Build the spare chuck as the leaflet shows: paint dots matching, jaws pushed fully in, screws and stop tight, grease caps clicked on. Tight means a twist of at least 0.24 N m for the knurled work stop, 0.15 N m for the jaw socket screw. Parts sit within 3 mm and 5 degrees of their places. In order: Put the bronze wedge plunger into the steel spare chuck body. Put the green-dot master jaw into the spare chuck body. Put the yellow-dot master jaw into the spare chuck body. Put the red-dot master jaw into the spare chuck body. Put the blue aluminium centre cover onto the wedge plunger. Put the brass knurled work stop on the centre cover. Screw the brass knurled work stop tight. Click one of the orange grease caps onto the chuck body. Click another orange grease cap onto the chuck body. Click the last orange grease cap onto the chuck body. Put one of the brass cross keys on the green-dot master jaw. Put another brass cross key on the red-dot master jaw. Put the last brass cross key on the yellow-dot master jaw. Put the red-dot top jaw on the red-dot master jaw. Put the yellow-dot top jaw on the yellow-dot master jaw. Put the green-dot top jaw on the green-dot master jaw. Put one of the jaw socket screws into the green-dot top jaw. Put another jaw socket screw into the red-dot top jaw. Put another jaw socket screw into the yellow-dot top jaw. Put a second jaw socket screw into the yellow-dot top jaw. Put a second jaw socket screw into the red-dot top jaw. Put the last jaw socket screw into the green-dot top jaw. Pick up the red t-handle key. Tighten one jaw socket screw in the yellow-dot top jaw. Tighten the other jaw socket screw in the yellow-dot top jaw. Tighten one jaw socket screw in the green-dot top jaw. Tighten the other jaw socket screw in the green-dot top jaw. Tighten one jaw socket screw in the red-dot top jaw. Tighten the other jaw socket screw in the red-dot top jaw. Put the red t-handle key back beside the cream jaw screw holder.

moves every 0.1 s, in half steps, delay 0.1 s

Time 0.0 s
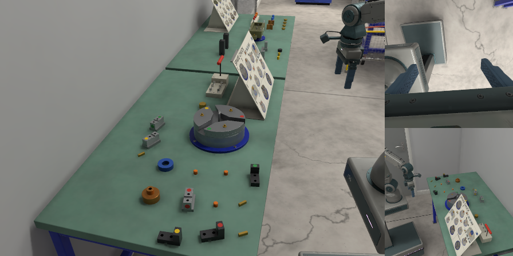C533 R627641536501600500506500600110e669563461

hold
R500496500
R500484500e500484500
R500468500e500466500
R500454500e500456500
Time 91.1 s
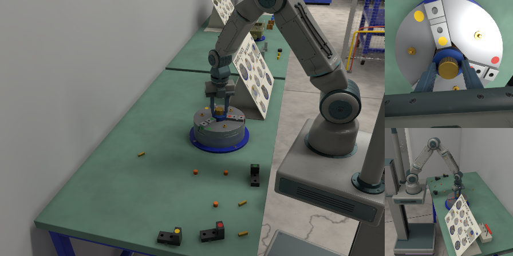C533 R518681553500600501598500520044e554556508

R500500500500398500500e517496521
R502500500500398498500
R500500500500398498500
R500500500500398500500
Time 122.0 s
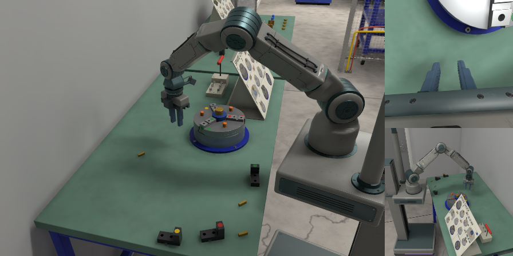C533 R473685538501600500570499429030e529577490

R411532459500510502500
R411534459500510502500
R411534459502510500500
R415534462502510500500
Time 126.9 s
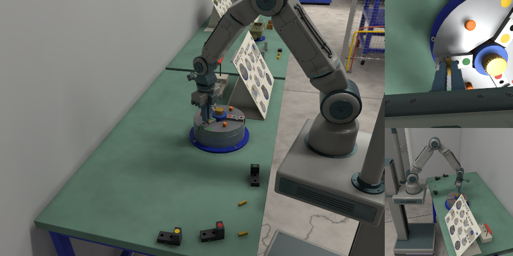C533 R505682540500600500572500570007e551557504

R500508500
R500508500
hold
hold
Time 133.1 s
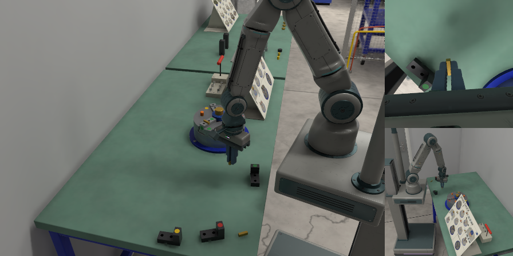C533 R526691493500600499424500565007e561550500

R527472598502478500500e552484546
R531472597502478500500e555486545
R535472598500478500500
R533472599500478500500
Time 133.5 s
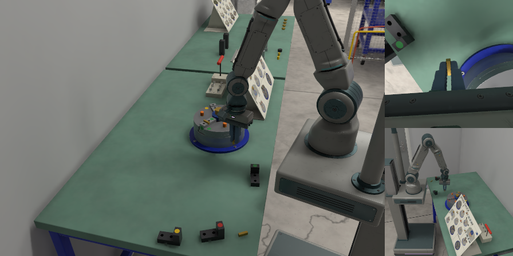C533 R531686512500600500415500553007e570548508

R522474600500476500500
R514478600502476500500
R508486597502478500500
R507492586500482500500
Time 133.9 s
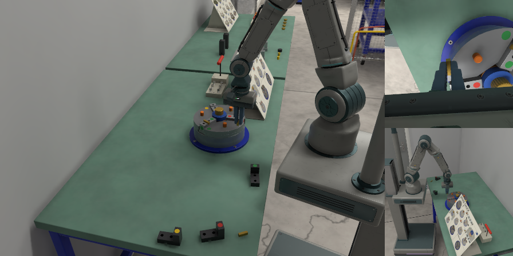C533 R536680534499600499407500537007e580547517

R504504559500488498500
R502512532502492499500
R501508511502496500500
R500502502
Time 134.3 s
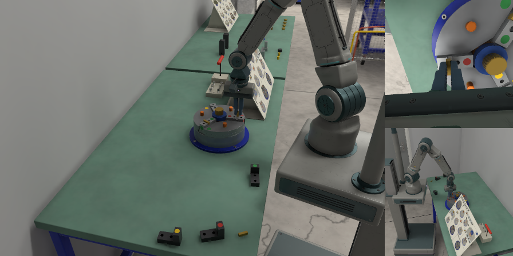C533 R536681548500600500404500527007e581550525

hold
hold
R499504498
R499508498
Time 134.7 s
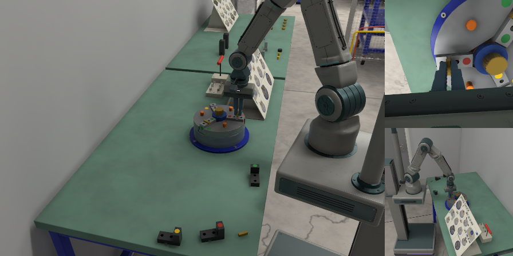C533 R536681548500600500404500527007e581550525

R498512500
R498512500
R500510500
R500506500
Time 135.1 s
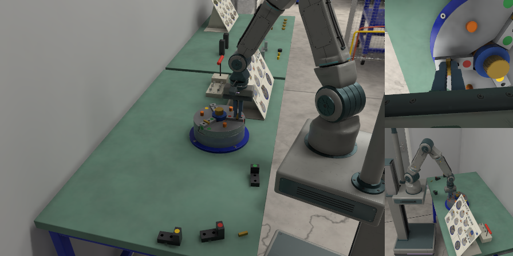C533 R536683548500600500404500527007e579551526

R500504500
hold
hold
R500502500500500500515
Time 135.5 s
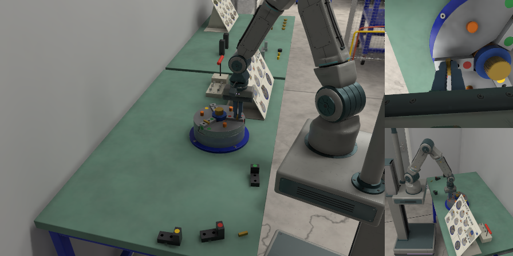C533 R536684548500600500404500527007e579551527

hold
hold
hold
R500496500
R500484500
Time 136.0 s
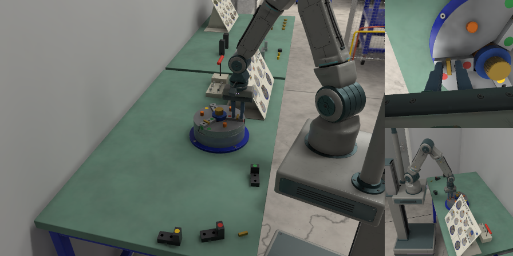C533 R536684548500600500404500527022e579551526

R499472487500504500508
R498468467500508500500
R495480439500512500500
R493500416500518500500
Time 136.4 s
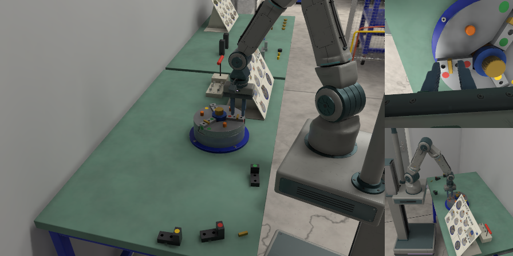C533 R536679544500600500404500530030e581548522

R488514402498522500500
R484516399498522500500
R478516400500522500500
R471518402500522500500
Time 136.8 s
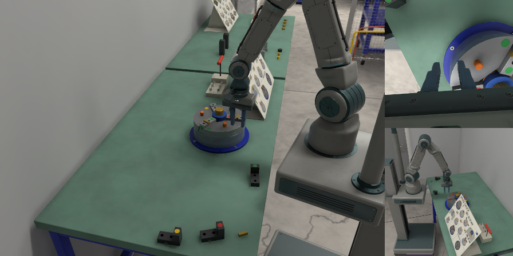C533 R533681522500600500411500545030e575546510

R467518403500522500500
R469518403498522500500
R473516402498522501500
R478516401500522502500
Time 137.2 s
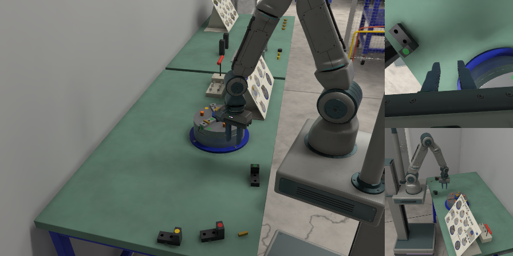C533 R528684503500600500418500558030e568547503

R484516399500520500500
R489516396500520500500
R497516398498522500500
R503516398498522500500
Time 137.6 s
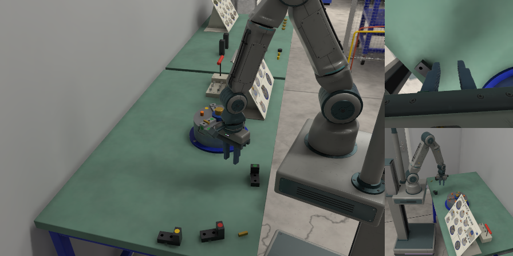C533 R524688481500600500429500570030e561549490

R507516399500520500500
R513516398500520500500
R515516399500522500500
R513516400498524500500
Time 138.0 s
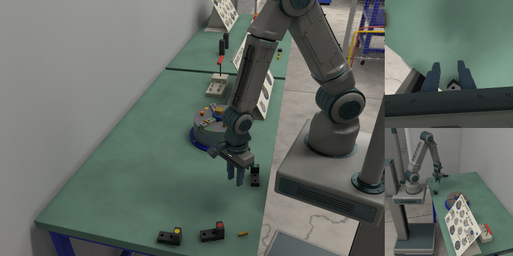C533 R526691458500600500441500581030e557552475

R507516399498522500500
R499516399500522500500
R495518404500520502500
R494520412500518502500
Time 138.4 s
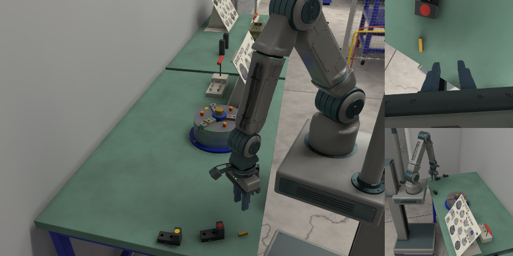C533 R528696433500600500458500591030e557557455

R495520437500514500500
R497524470
R500520494498502500500
R500510502
